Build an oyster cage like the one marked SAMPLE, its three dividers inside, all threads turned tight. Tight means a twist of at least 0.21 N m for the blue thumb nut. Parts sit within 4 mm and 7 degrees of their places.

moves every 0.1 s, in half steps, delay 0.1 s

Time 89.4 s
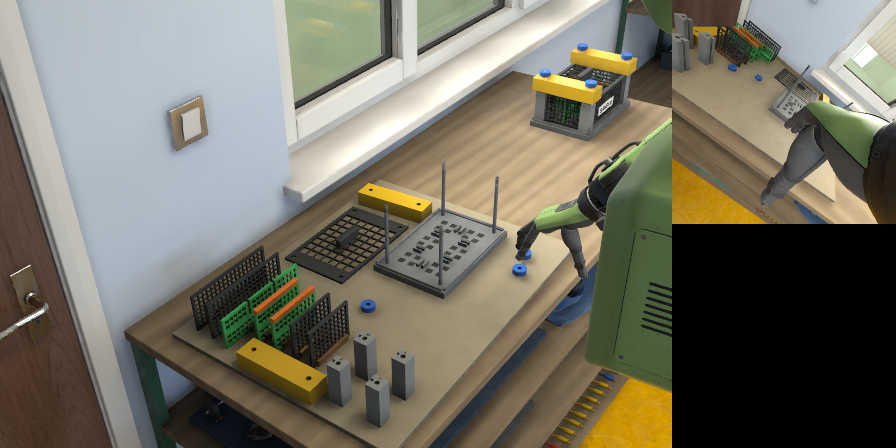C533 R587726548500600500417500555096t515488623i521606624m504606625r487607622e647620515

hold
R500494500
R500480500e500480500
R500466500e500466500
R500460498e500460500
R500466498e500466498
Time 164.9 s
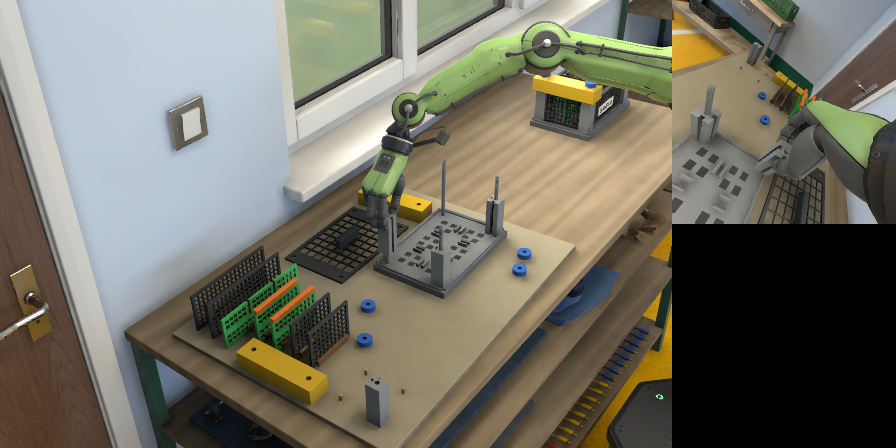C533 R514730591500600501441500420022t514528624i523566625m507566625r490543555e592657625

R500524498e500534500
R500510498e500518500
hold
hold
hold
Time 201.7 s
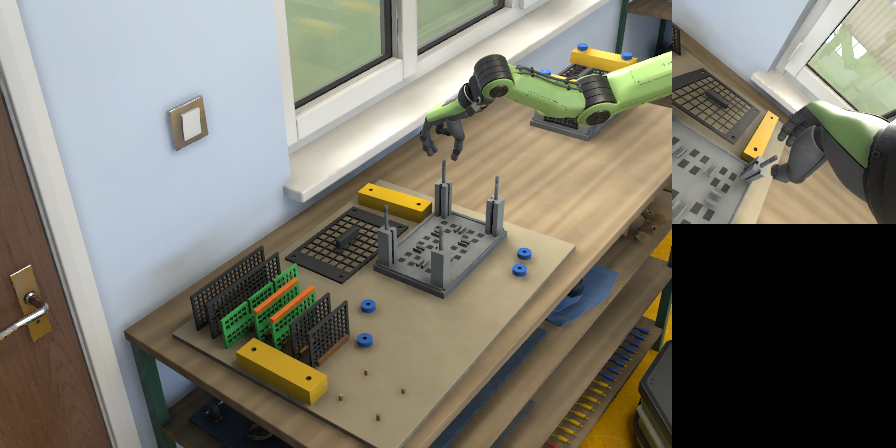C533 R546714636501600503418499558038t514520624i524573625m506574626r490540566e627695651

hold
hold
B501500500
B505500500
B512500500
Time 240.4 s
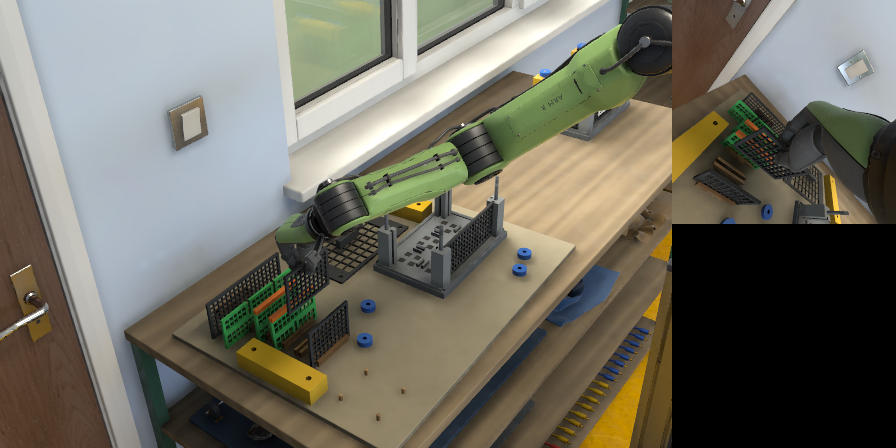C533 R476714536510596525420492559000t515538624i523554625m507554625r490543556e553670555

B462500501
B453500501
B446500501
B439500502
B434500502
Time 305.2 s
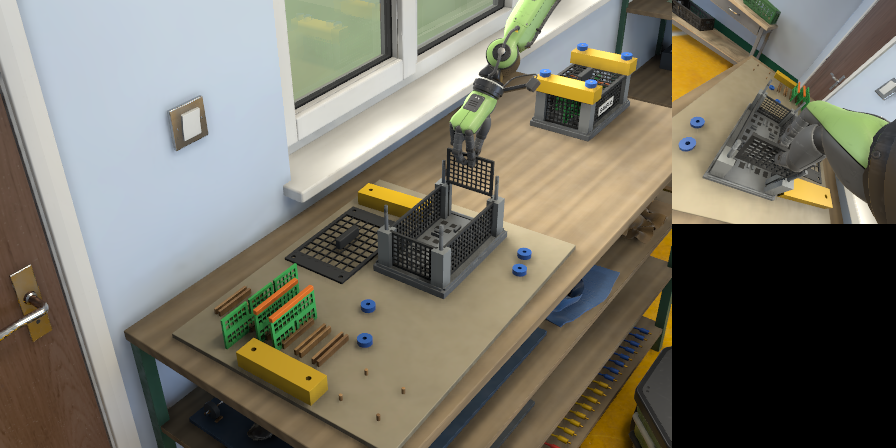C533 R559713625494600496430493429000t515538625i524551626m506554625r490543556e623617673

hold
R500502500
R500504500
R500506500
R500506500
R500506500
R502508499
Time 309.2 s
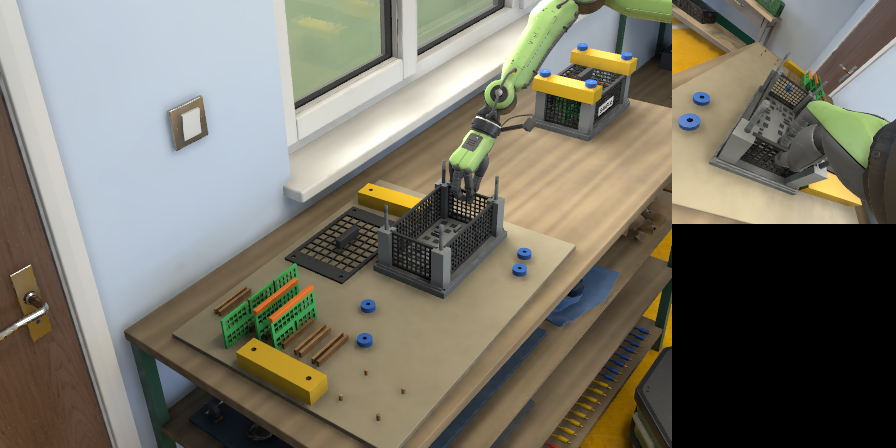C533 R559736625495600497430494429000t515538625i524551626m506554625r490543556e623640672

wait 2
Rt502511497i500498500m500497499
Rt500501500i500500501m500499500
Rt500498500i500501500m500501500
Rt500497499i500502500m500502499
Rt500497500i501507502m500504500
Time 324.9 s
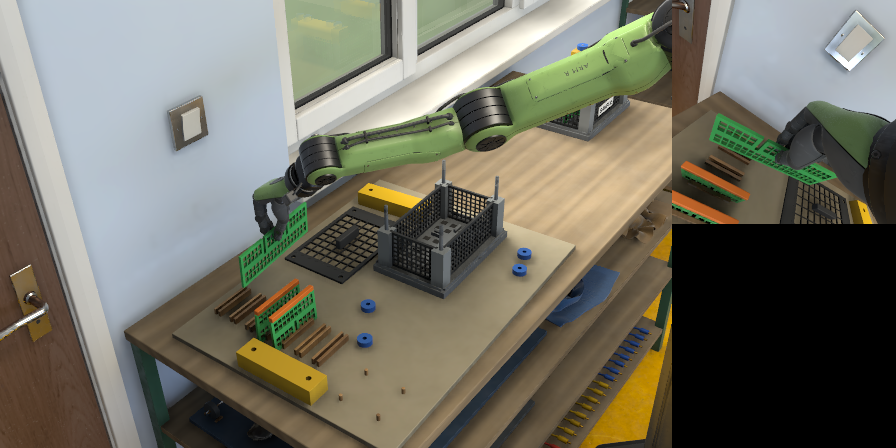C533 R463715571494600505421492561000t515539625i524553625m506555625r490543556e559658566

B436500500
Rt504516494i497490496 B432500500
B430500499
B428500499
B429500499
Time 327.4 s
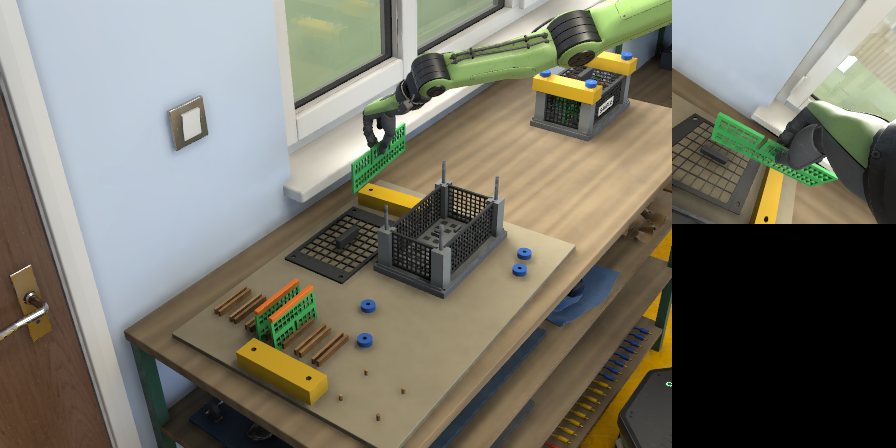C533 R511707632494600505422492562000t515539625i523553626m506555625r490543556e607650626

R500496498
R500490498e500492500
R500478500e500480500
R500472500e500474500
R502480500e500480500
hold
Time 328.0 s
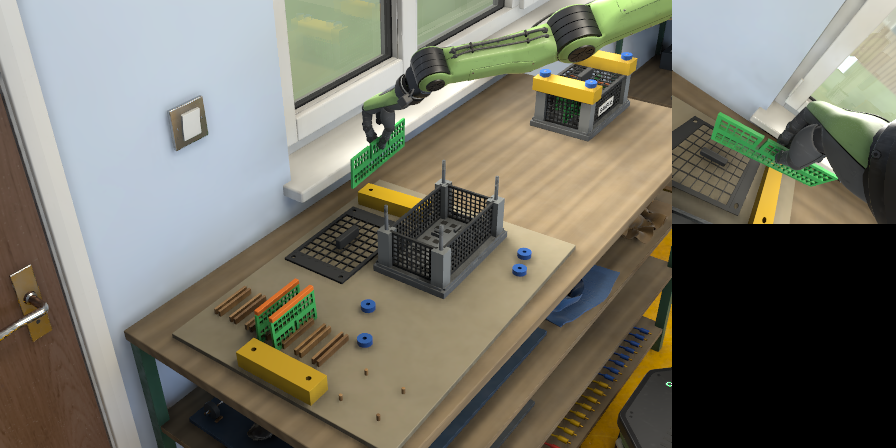C533 R511703632493600505422492562000t515539625i523553626m506555625r490543556e607646626

hold
R500500500t505515495i498489496m499494498
hold
hold
R500494500
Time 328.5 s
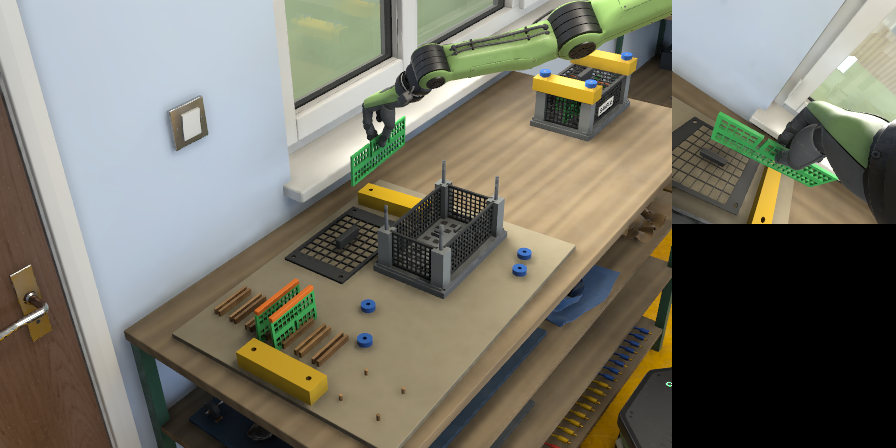C533 R511703632494600505422492562000t515539625i524553626m506555625r490543556e607646626

R500486500e500488500
R500480500e500480500
R502484500e502484500
hold
hold
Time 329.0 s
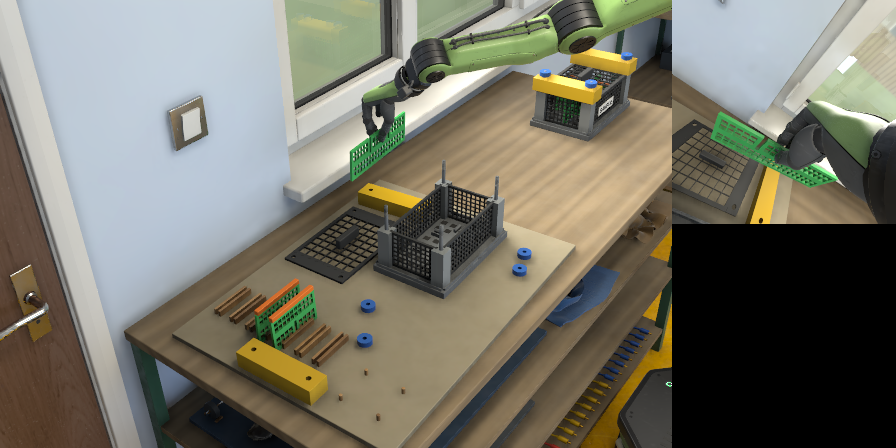C533 R511700632493600505422492562000t515539625i524553626m506555625r490543556e607643626

hold
hold
hold
R511498478500502500500
R525500455
R546502431500504500500
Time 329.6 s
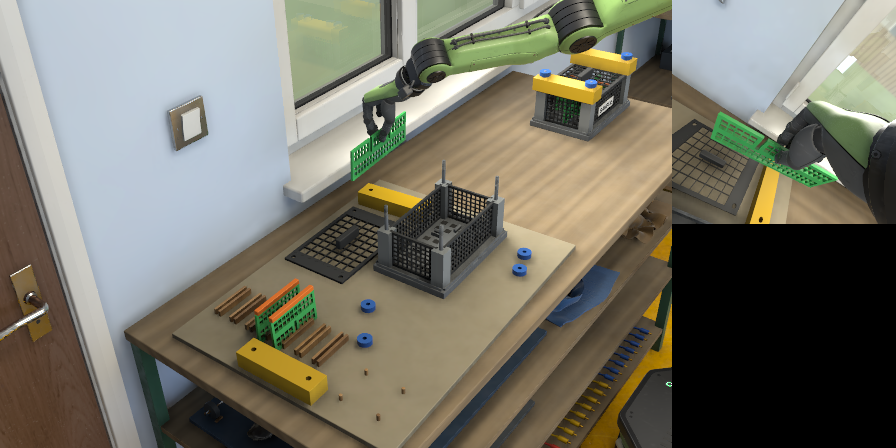C533 R513700629493600505422492562000t515539625i524553626m506555625r490543556e609646627

R563502421500504500500
R577502420499504498500
R584502426499504498500
R583500440499504498500
R576502451499504498500
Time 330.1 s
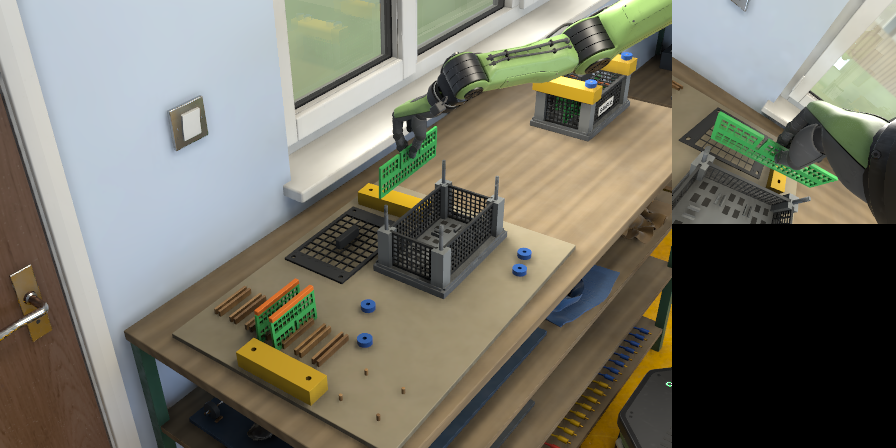C533 R531700610494600505424492565000t515539625i524553626m506555625r490543556e618658631

R562502464497504497500t503516495m500495498
R545502474
R524502485
hold
hold
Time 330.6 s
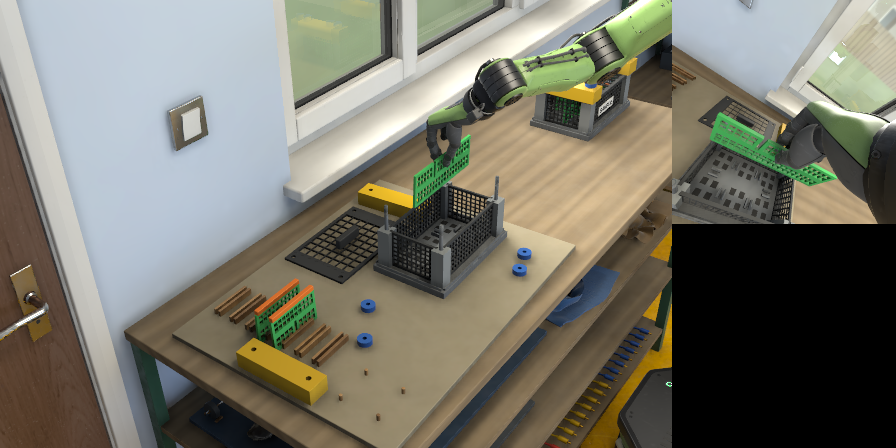C533 R543700604495600503426494566000t515539625i524553626m506555626r490543556e622662633

R499500498500500498500
hold
hold
hold
R500508500e500510502
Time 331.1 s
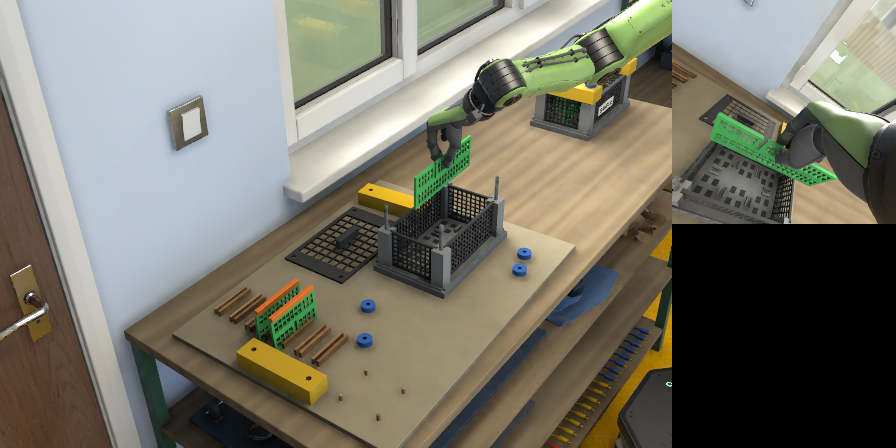C533 R543701603496600503425495566000t515539625i524553626m506555626r490543556e621662632

R500524500e500526502
R500542500e501540502
R500552500e502546500
R500554500e502548500
R500550500e502548500
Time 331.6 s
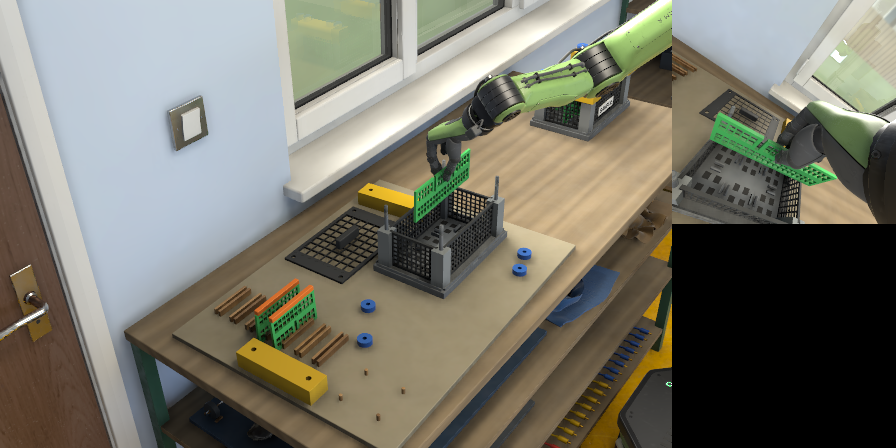C533 R543711603496600503425495566000t515539625i524553626m506555626r490543556e622672632

R500538500e500544502
R502522499e498532501
R500506498
hold
hold
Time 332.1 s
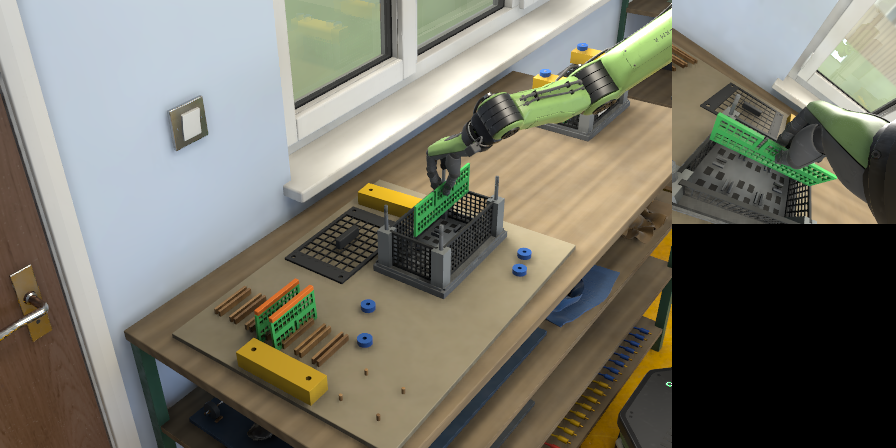C533 R543717603496600503425495566000t515539625i524553626m506555626r490543556e621679632

hold
hold
R500492500500502500500
R500486500500502498500
R500482500500502498500
R500486500501502496500
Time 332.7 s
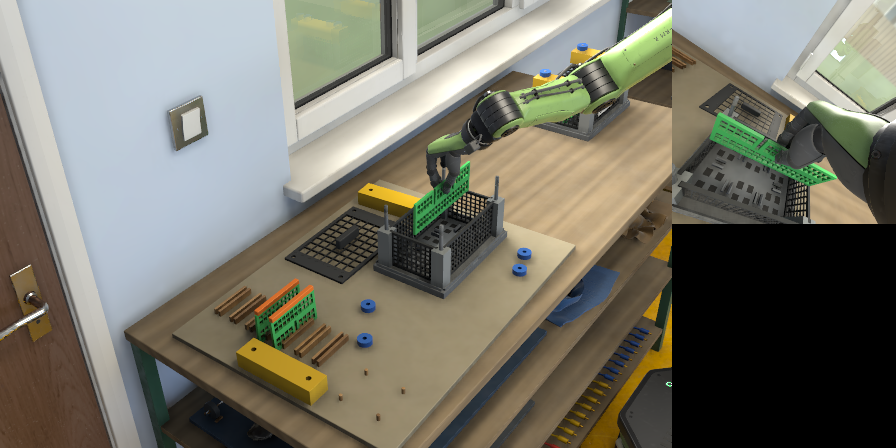C533 R543715603496600504426495567000t515539625i524553626m506555626r490543556e621678631

hold
hold
R502500500
hold
hold
hold
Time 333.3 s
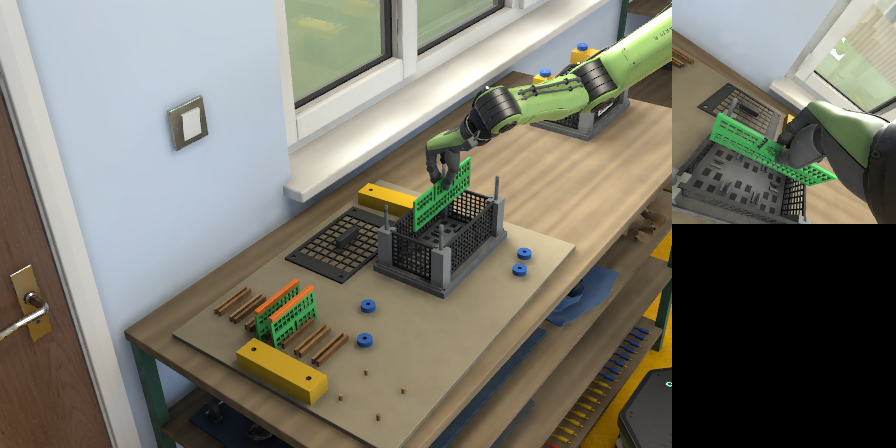C533 R543714603498600504427495568000t515539625i524553626m506555626r490543556e620677631

R500502500
R500504500
R502506500e500506502
R502506500e500510502
R500506500e500510502
R500506500e500510500
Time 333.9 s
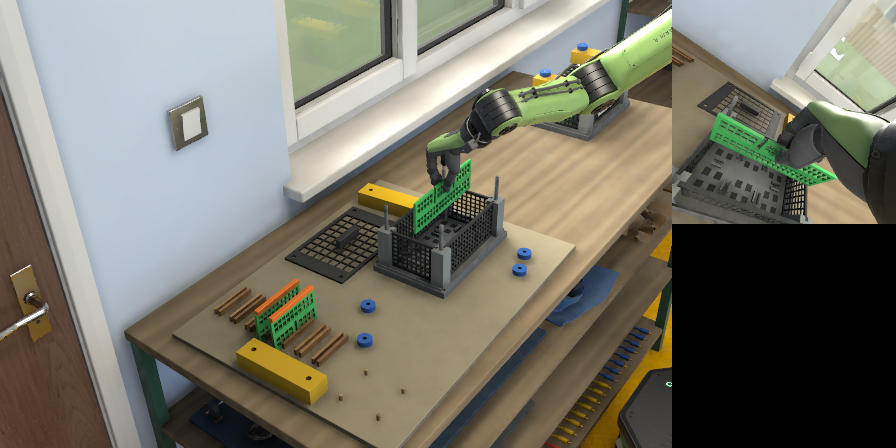C533 R543715603498600504427495568000t515539625i524553626m506555626r490543556e620679631

R500508500e500510500
R500510500e500512502
R500510500e500512500
R500508500e500510500
R500508500e500510502
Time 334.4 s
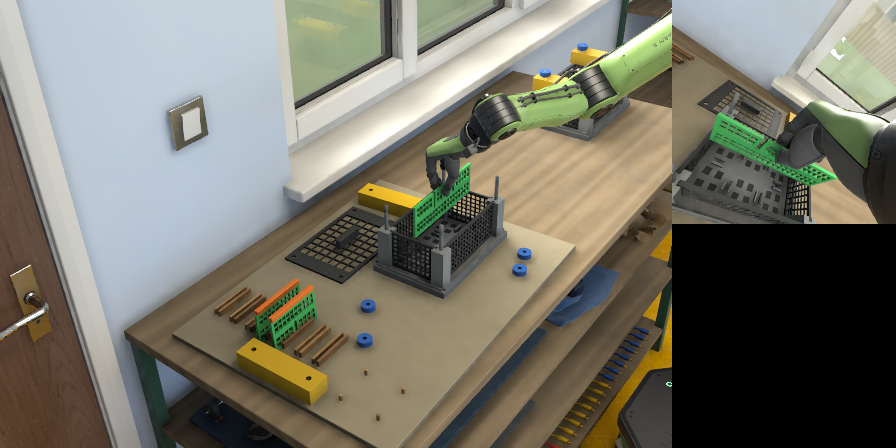C533 R543718603498600504427495568000t515539625i524553626m506555626r490543556e620681631

R502508500e500510502
R502506500e500510502
R500504500e500508500
R500504500m500494497
hold
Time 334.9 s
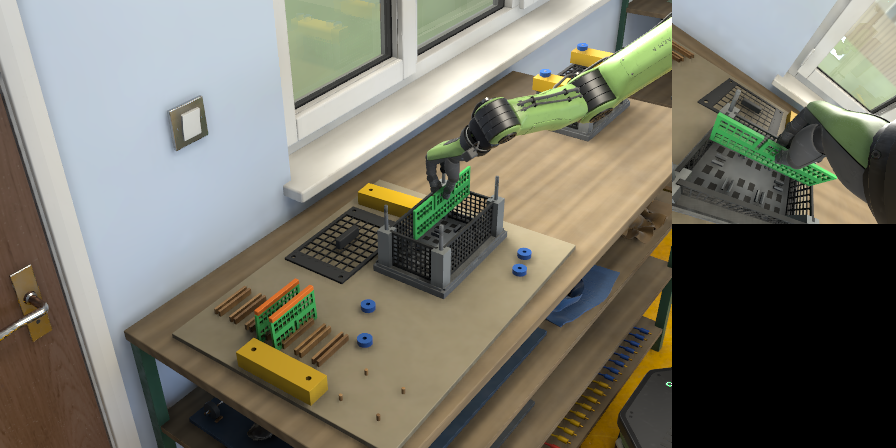C533 R543720604498600504427495568000t515539625i524553626m506555626r490543556e620683631

hold
hold
R500504500
R500514500e500516502
R502530499e500532502
R500544498e502544500
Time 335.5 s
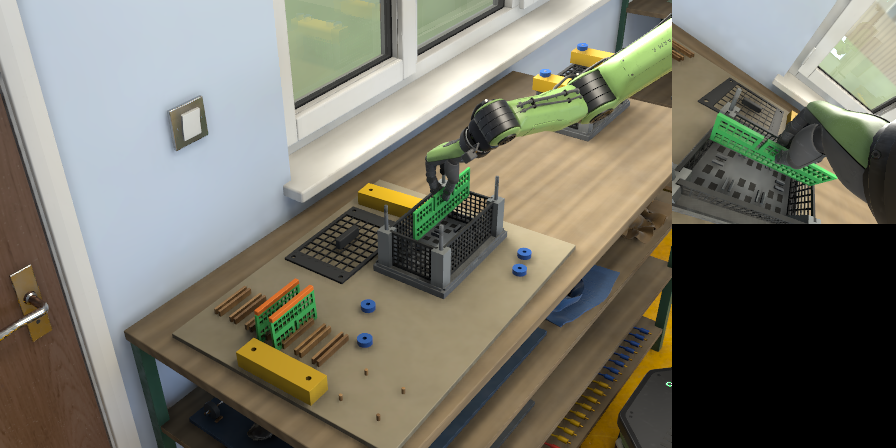C533 R543722604498600504427495568000t515539625i524553626m506555626r490543556e620686631

R500550500e502546500
R500550500e502546500
R500544500e501544502
R500542498e500544500
R500536500e500542502
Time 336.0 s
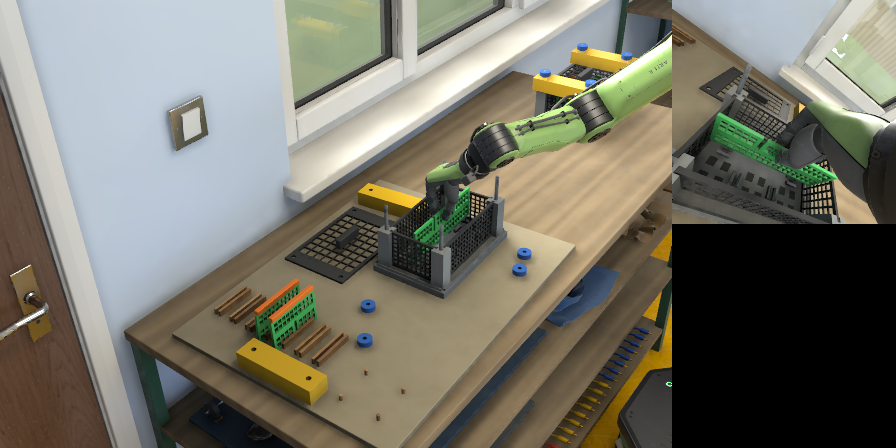C533 R543735604498600504427496568000t515539625i524553626m506555626r490543556e620698631

R500524500e498534501
R500508500e496516501
hold
hold
R502500500500500500500
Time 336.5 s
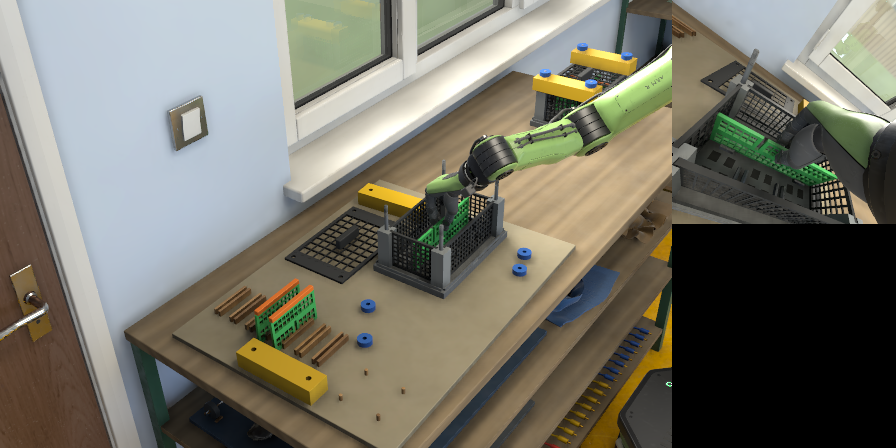C533 R543739603498600504427495568000t515539625i524553626m506555626r490543556e620702631

hold
hold
R500502500
R500504500
R500506500e500508500
Re500510502
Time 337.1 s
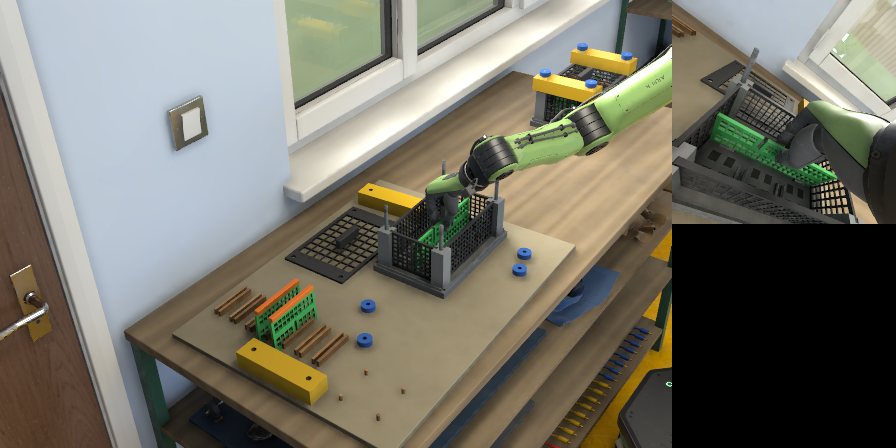C533 R543739604498600504427495568000t515539625i524553626m506555625r490543556e620703631

R500504500
R500504500
hold
hold
Rt504515495i498491496
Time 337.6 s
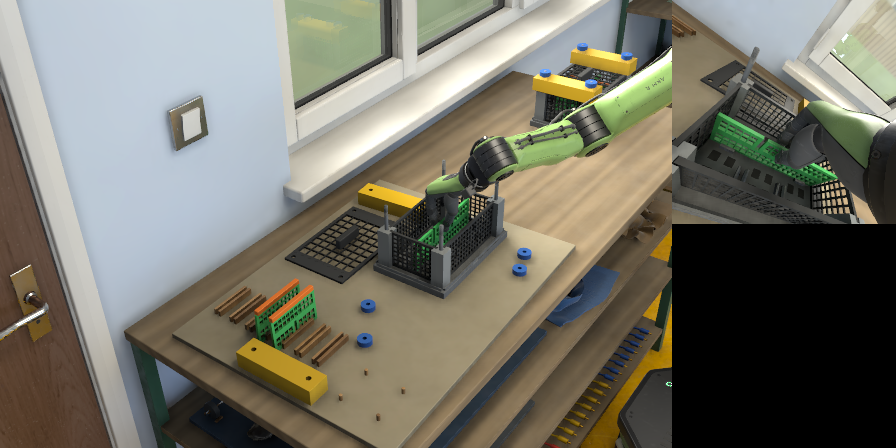C533 R543739603498600504427495568001t515538625i524553626m506555625r490543556e620703631

Rt502507498i499495498m500497498
Rt500499500i500501500m500501500
Rt500498500i500502500m500502500
Rt500497500i500503500m500503500
Ri500503500m500503500
Rm500501500
Rm500499500r500498504
Rt500501499r500497506
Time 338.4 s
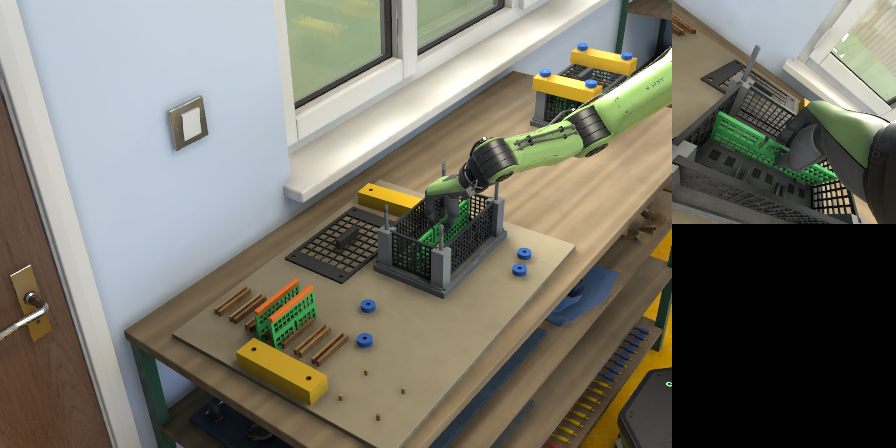C533 R543740604498600504427495568008t514535625i524557626m506558625r490543556e620703631

Rr500498507
Rr500499506
Rt500501500
Rr500500502
Rt500499500m500501500
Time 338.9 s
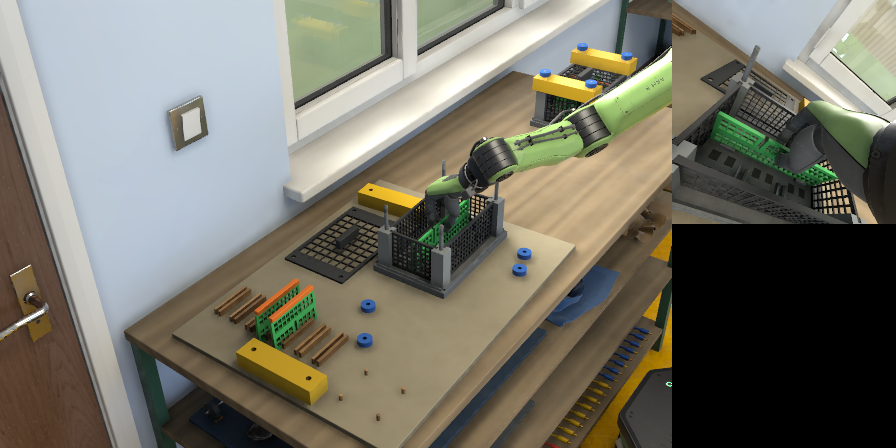C533 R543740603498600504427495568006t515537625i524557626m506557625r490540565e620703631

Rt500493500i500507500m500507500
hold
hold
hold
hold
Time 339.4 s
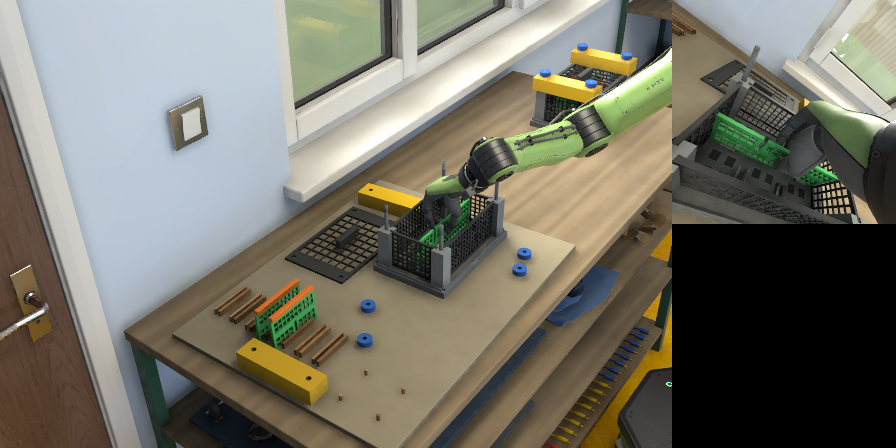C533 R543740604498600504427495568019t515530624i524564626m506564625r490540566e620703631

hold
hold
Rt500506500i500493500m500495500
hold
Rt500506500m500495500
Rt501503499i500497499m500498499
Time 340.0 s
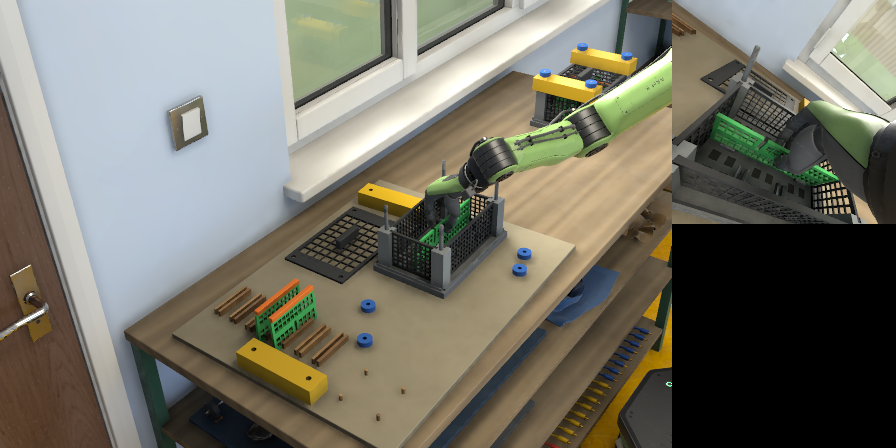C533 R543740604498600504427495568008t515535625i524558626m506559625r490540566e620703631

Rt501507498i499496499m500496499r500500499
Rt500501500i500499500m500498500r500500501
Rt500499501i500501500r500500501
Rt500501499i500499499
Rt501507498i499497499m500497499r500500497
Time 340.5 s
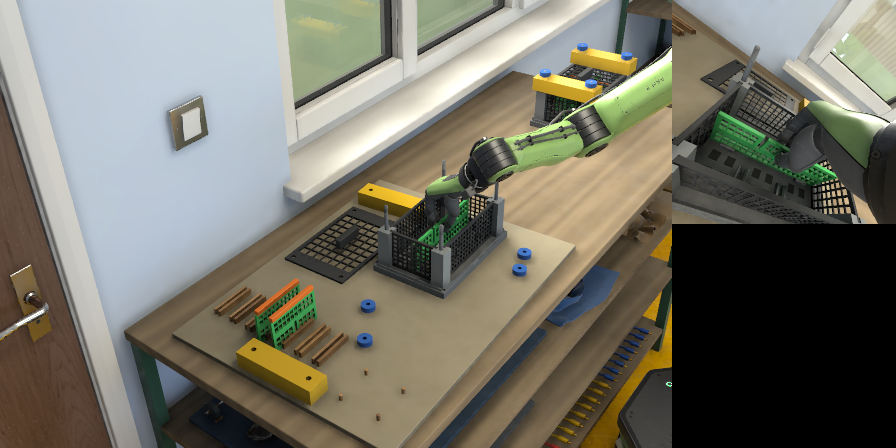C533 R543740604498600504427495568004t515537624i524556625m506557625r490540566e620703631

Rt500506498
Rt500501499i500501500m500500499r500500498
Rt500495500i500506500m500504500r500500501
Rt500492501i501508500m500507500r500500503
Rt500492501r500500502
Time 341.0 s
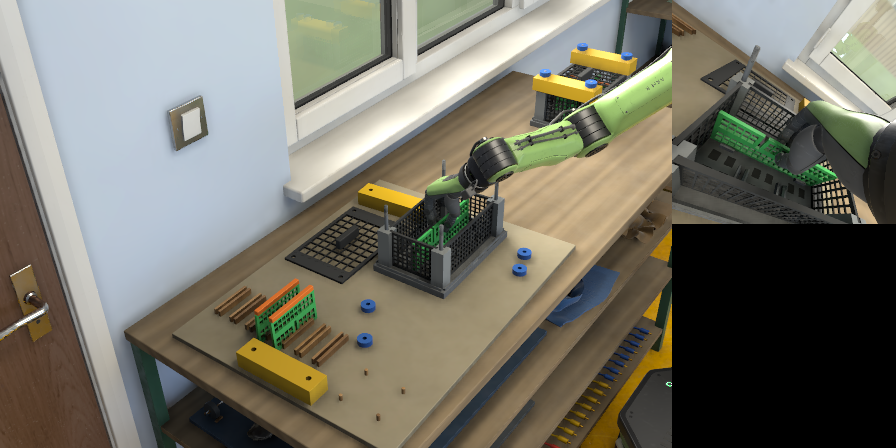C533 R543740604498600504427495568010t515535624i523560625m507560625r490540565e620703631

hold
hold
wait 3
R500498500
R500488500e500492502
R500474500e500476502
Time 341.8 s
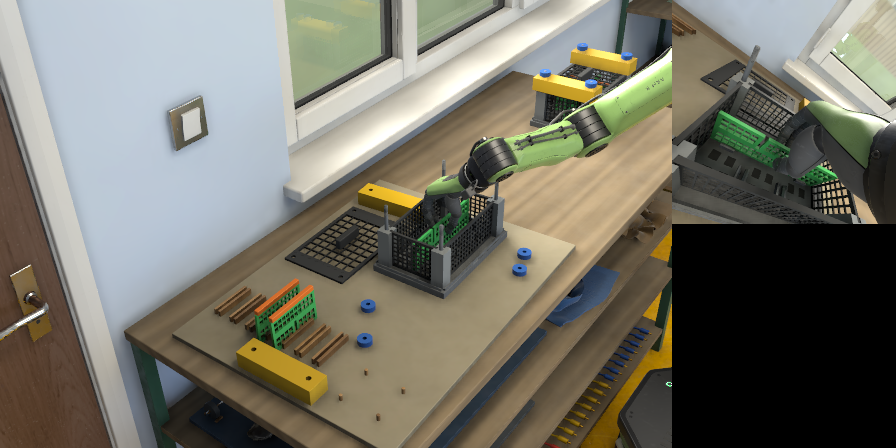C533 R543740604498600504427495568019t515530624i524563625m507564625r490540566e620703631

R502458500e500462502
R502446499e498454501
R502444500e498452501
R500448500e498454500
R500456500e500456500
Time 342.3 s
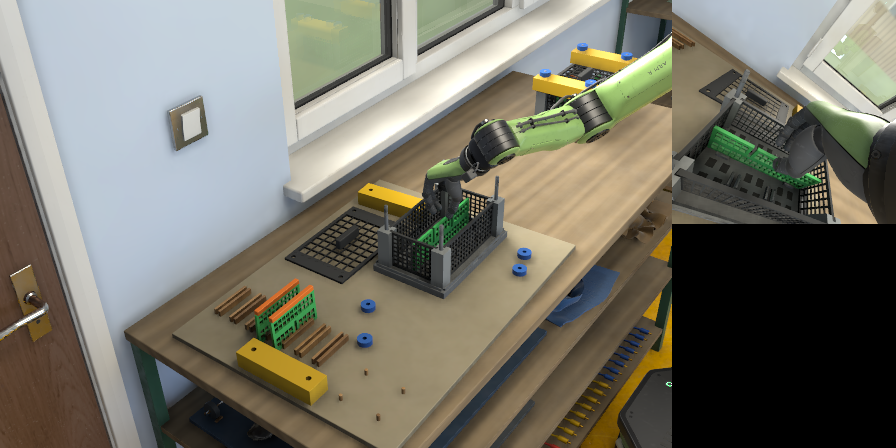C533 R543727604498600505427495568019t515530624i524563625m507564625r490540566e620691631

R500456500e500456500
R500462500e502458500
R500474500e504466501
hold
hold
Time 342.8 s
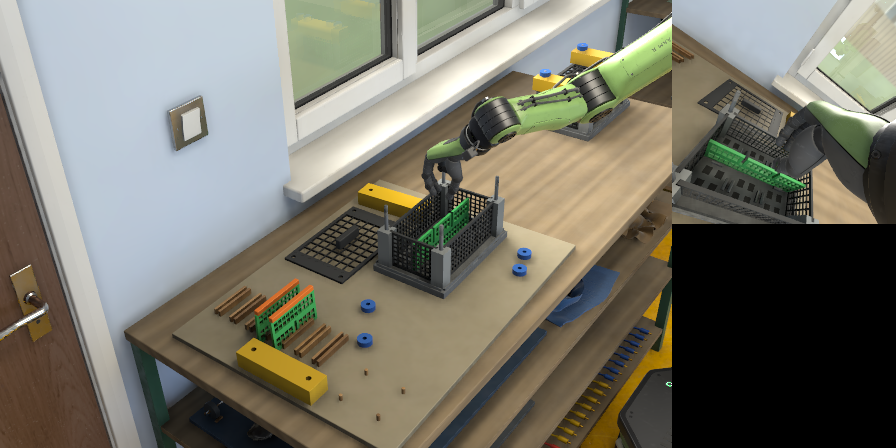C533 R543718603498600504427495568019t515530624i524563625m507564625r490540566e620682631

hold
hold
hold
B501500500
B508500500
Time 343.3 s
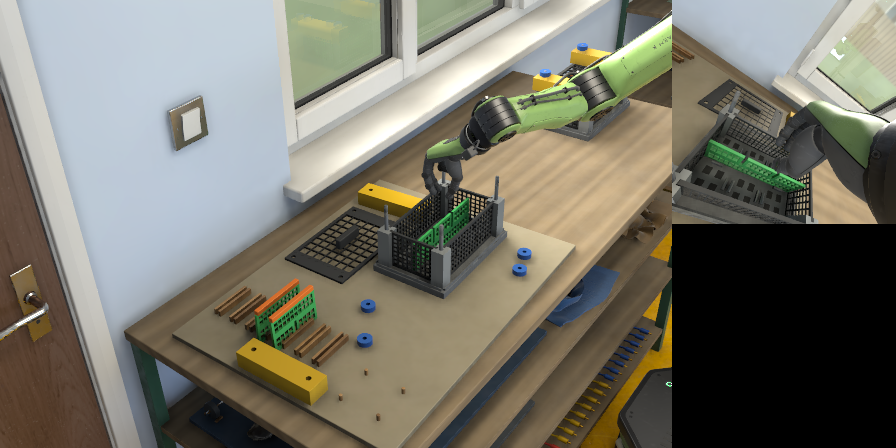C533 R543719603498600504427495568019t515530624i524563625m507564625r490540566e620682631

B518500500
B530500500
B540500500
B549500500
B556500499
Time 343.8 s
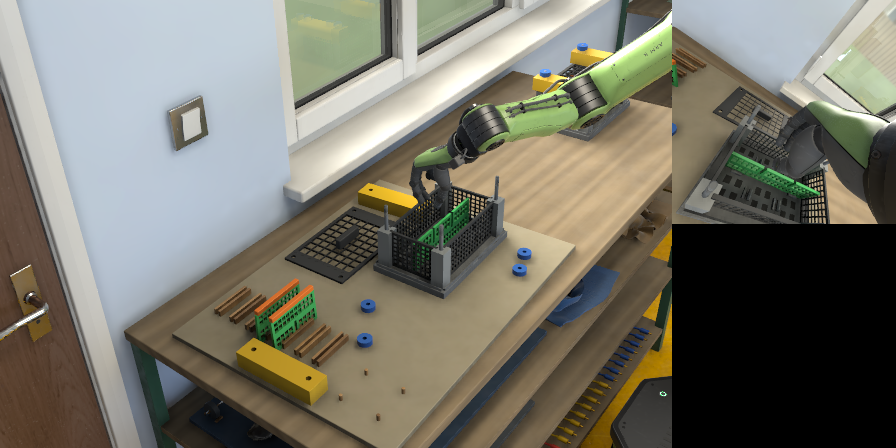C533 R532718591497600504427495568019t515530624i524563625m507564625r490540566e610682618

B562500499
B567500499
B569500499
B570500499
B569500500
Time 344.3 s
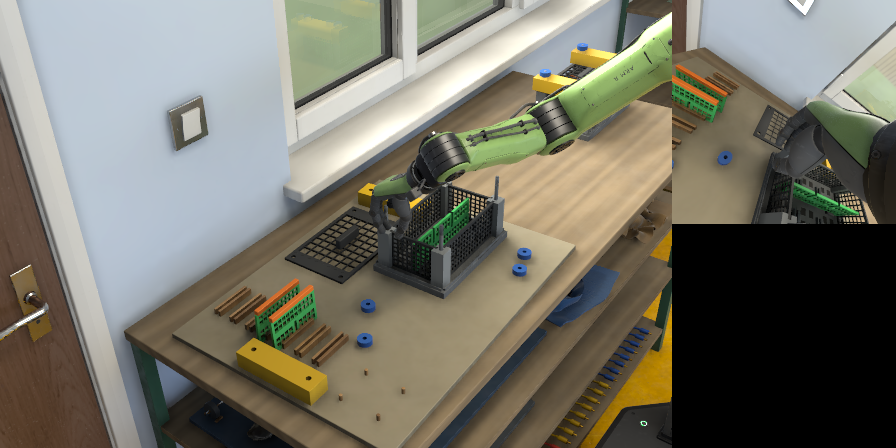C533 R510719564498600504427495568019t515530624i524563625m507564625r490540566e588682592

B566500500
B561500499
B554500499
B546500500
B537500500
